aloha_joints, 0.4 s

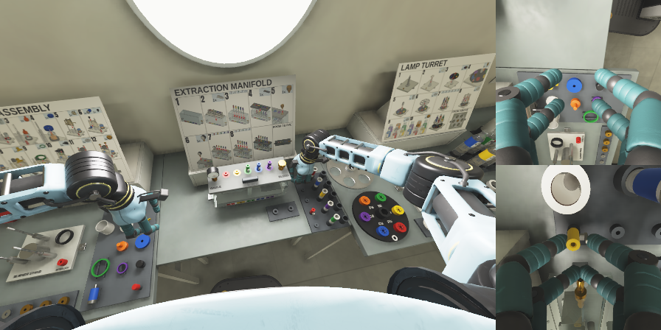R joints 59 39 -88 69 -102 63 26, 510 -244 41, -1 8 -100, -100 -9 0, 16, tips 19 -16 131, 19 16 131, -19 8 128, -19 -4 127. L joints 106 76 -124 140 -102 75 -108, 317 243 220, 0 0 -100, -99 -12 0, 32, tips 19 24 131, 19 -24 131, -19 -24 131, -19 23 131. Torso joints 828. Base. Head -5 55. Camera 125 -6 717, 57 -5 -82, -9 -100 0
[1.842, 1.318, -2.158, 2.437, -1.783, 1.306, -1.890, 0.29, 0.019, 0.024, 0.131, 0.019, -0.024, 0.131, -0.019, -0.024, 0.131, -0.019, 0.023, 0.131, 1.031, 0.689, -1.544, 1.208, -1.784, 1.093, 0.455, 0.14, 0.019, -0.016, 0.131, 0.019, 0.016, 0.131, -0.019, 0.008, 0.128, -0.019, -0.004, 0.127, 0.828, 0.000, 0.000, 0.000, -0.089, 0.961]

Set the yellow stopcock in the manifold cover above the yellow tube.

[1.842, 1.319, -2.158, 2.438, -1.784, 1.306, -1.890, 0.28, 0.019, 0.024, 0.131, 0.019, -0.024, 0.131, -0.019, -0.023, 0.131, -0.019, 0.024, 0.131, 1.138, 0.802, -1.509, 1.423, -1.764, 1.237, 0.538, 0.01, 0.019, -0.004, 0.126, 0.019, -0.005, 0.122, -0.019, -0.002, 0.123, -0.019, 0.005, 0.123, 0.828, 0.000, 0.000, 0.000, -0.092, 0.960]
